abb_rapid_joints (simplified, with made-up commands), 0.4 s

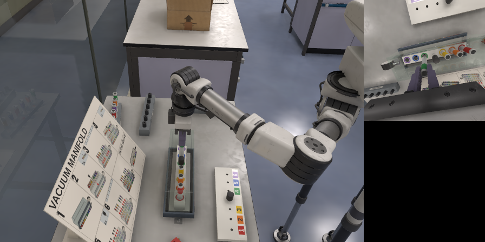R joints -60 100 80 102 78 97 136, 726 68 161, 0 0 -100, -1 100 0, 15. Torso joints 577. Base. Camera 724 775 827, 1 -77 -64, -100 -3 3
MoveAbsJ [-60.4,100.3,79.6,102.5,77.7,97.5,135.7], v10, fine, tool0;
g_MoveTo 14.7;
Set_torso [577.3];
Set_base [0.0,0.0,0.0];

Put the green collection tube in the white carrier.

MoveAbsJ [-60.7,98.0,82.3,104.1,80.3,95.2,135.1], v80, fine, tool0;
g_MoveTo 0.0;
Set_base [-0.2,0.1,0.0];
